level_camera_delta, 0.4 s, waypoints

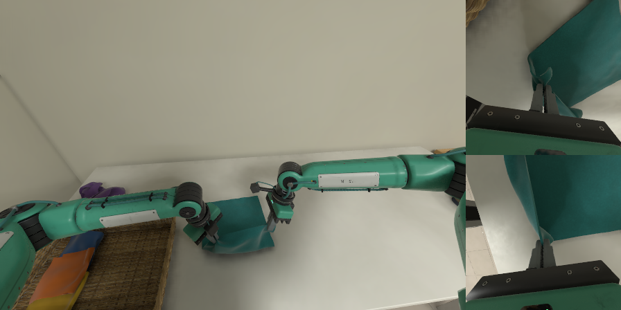R 129 545 327, -19 97 -17, -8 16 98, 3. L -64 556 291, 25 97 2, 62 -18 76, 4. Base. Head -5 36. Camera 646, 0 59 81, 100 0 0

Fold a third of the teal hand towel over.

R495525525471497497498 L500525510499500501496 B500500500 E500500
